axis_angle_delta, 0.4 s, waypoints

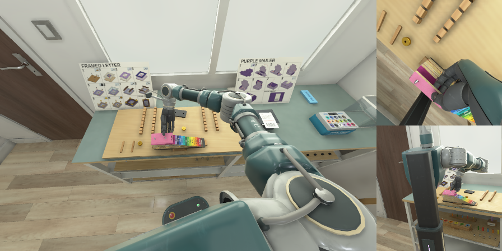R 482 -8 890, -88 30 -35, 40 11 -91, 4, tips 16 38 124, 21 58 125, 4 56 124, -12 53 121, -28 56 109. Base. Head -18 56. Camera 122 -25 1466, 53 -17 -83, -31 -95 0

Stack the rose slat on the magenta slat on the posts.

position: 2.1 -0.6 3.2; rotation: 0.93 0.09 -0.35 0.1; gripper: 0.4; thumb: 0.0 0.1 0.0; index: 0.0 -0.2 0.0; middle: 0.0 0.0 0.1; ring: 0.0 0.0 0.0; little: 0.0 0.0 0.0
base: 0.0 0.0 0.0
